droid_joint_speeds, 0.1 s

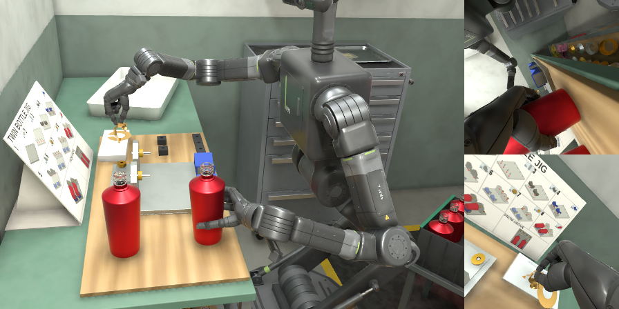R joints 70 44 -53 95 47 -83 44, 594 -251 137, 1 0 -100, 100 -8 1, 0, tips 15 39 124, 16 53 126, 6 44 72, -10 41 64, -21 39 58. L joints -13 31 22 125 100 -68 -138, 382 238 81, 89 -34 -30, 37 93 1, 69, tips 16 -2 124, 21 -86 125, 5 -86 126, -12 -86 122, -27 -92 107. Torso joints 249. Base. Camera 554 1194 762, -21 -86 -46, -98 21 5

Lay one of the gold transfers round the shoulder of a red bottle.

[0.00, 0.00, 0.00, -0.01, 0.00, 0.00, 0.00, 1.00, 0.000, 0.000, 0.000, 0.000, 0.000, 0.000, 0.000, 0.000, 0.000, 0.000, 0.000, 0.000, 0.000, 0.000, 0.000, 0.03, 0.00, -0.04, -0.01, -0.03, 0.01, 0.01, 0.43, 0.000, 0.000, 0.000, 0.000, 0.000, 0.000, 0.000, 0.000, 0.000, 0.000, 0.000, 0.000, 0.000, 0.000, 0.000, 0.000, 0.000, 0.000, 0.00]
